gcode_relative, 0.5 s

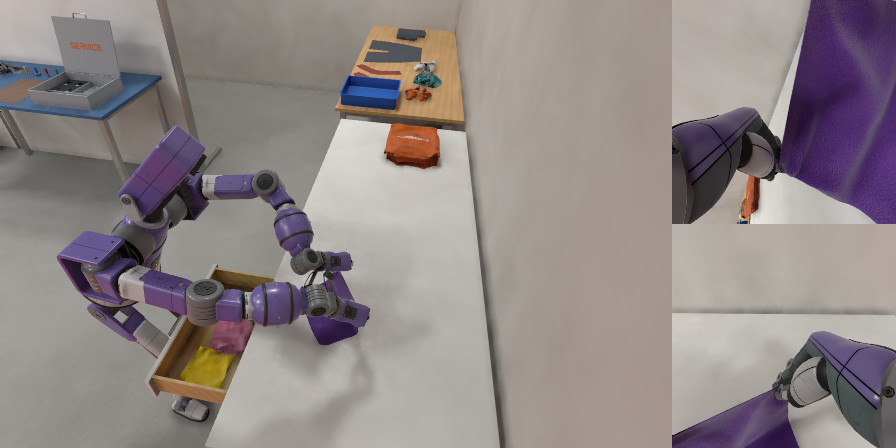R 755 21 930, -1 57 -82, 99 -8 -7, 0, tips 15 43 124, 22 49 125, 7 49 126, -13 47 122. L 650 200 923, -11 65 -75, -95 -28 -11, 0, tips 3 -55 119, 20 -40 122, 9 -58 129, -12 -47 122. Base. Camera 869 -733 1956, -19 73 -66, 96 27 2

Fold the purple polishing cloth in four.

T1 G91 G1 X14.3 Y8.7 Z-16.4 A-1.7 B-6.1 C0.3 S0.0
T2 G91 G1 X19.1 Y11.1 Z-22.1 A-3.2 B-5.5 C-1.4 S0.0
